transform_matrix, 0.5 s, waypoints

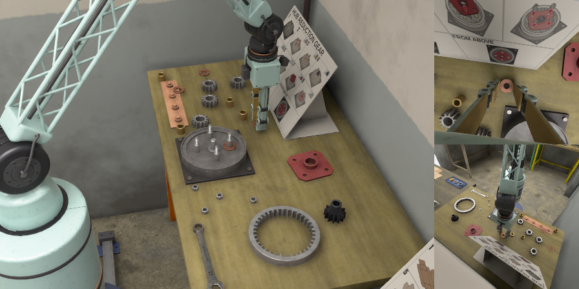R 315 -699 835, 0 0 -100, -100 0 0, 40. Camera -1043 -289 1938, 74 -15 -65, -21 -98 -1
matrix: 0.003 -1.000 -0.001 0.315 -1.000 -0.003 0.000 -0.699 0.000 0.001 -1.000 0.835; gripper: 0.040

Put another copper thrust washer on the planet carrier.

matrix: 0.003 -1.000 -0.002 0.297 -1.000 -0.003 0.001 -0.664 -0.001 0.002 -1.000 0.922; gripper: 0.038
